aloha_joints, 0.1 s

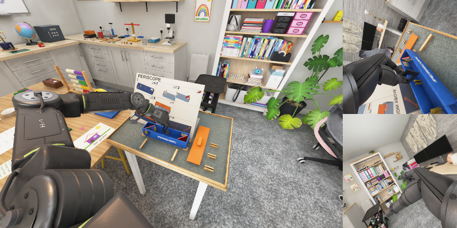R joints -11 38 48 130 83 -48 52, 432 -370 366, 62 77 -15, 77 -56 31, 81, tips 13 -10 103, 18 89 104, 3 90 105, -11 90 102, -24 88 86. L joints 125 87 -144 101 128 -36 -92, 476 397 116, 41 7 -91, -31 95 -6, 0, tips 13 -33 105, 13 -47 106, 6 -37 57, -9 -34 51, -18 -34 46. Torso joints 694. Base. Head 40 39. Camera 118 55 595, 60 49 -63, 64 -77 0
[2.176, 1.522, -2.509, 1.767, 2.231, -0.625, -1.601, 0.00, 0.013, -0.033, 0.105, 0.013, -0.047, 0.106, 0.006, -0.037, 0.057, -0.009, -0.034, 0.051, -0.018, -0.034, 0.046, -0.195, 0.663, 0.843, 2.277, 1.446, -0.834, 0.910, 1.00, 0.013, -0.010, 0.103, 0.018, 0.089, 0.104, 0.003, 0.090, 0.105, -0.011, 0.090, 0.102, -0.024, 0.088, 0.086, 0.694, 0.000, 0.000, 0.000, 0.691, 0.684]

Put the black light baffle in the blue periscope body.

[2.165, 1.529, -2.510, 1.769, 2.246, -0.613, -1.621, 0.00, 0.013, -0.040, 0.103, 0.014, -0.040, 0.104, 0.005, -0.037, 0.056, -0.009, -0.035, 0.050, -0.018, -0.034, 0.046, -0.195, 0.663, 0.844, 2.277, 1.446, -0.834, 0.911, 1.00, 0.013, -0.010, 0.103, 0.018, 0.089, 0.104, 0.003, 0.090, 0.105, -0.011, 0.090, 0.102, -0.024, 0.088, 0.086, 0.694, 0.000, 0.000, 0.000, 0.689, 0.684]
